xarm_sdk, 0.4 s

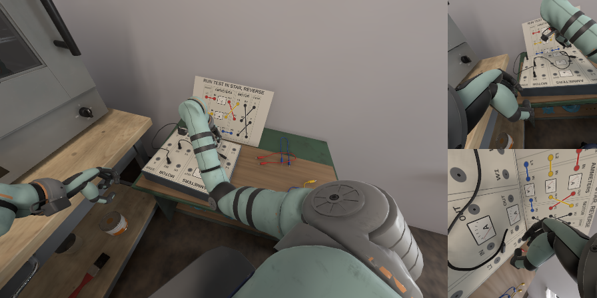R 482 -314 150, -59 -16 -79, 63 -71 -32, 11, tips 15 23 91, 14 56 91, 5 36 63. L 430 48 225, -20 -43 -88, -91 42 0, 11, tips 14 -22 90, 14 -57 92, 6 -36 62. Base. Head -36 41. Camera 143 -48 612, 50 -44 -75, -57 -81 9
right.set_servo_cartesian([482.5, -313.6, 150.2, -158.2, 31.2, 53.3])
right.set_gripper_position(115)
right.move_thumb(14.6, 22.7, 90.7)
right.move_index(14.4, 56.1, 91.4)
right.move_middle(4.8, 36.3, 62.7)
left.set_servo_cartesian([430.4, 47.9, 224.6, 179.9, -28.2, -115.1])
left.set_gripper_position(121)
left.move_thumb(14.1, -22.5, 90.3)
left.move_index(14.3, -56.5, 91.5)
left.move_middle(5.5, -36.5, 62.5)
base.move(0.0, 0.0, 0.0)
head.move(-35.5, 41.2)

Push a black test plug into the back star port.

right.set_servo_cartesian([484.5, -315.2, 136.5, -157.9, 31.3, 52.9])
right.set_gripper_position(120)
right.move_thumb(14.4, 21.9, 90.7)
right.move_index(14.4, 56.0, 91.4)
right.move_middle(4.8, 36.3, 62.6)
left.set_servo_cartesian([430.3, 47.6, 224.6, 179.8, -28.2, -115.0])
left.set_gripper_position(119)
left.move_thumb(14.5, -22.1, 90.0)
left.move_index(13.9, -56.4, 91.5)
left.move_middle(5.5, -36.5, 62.6)
head.move(-35.5, 41.1)
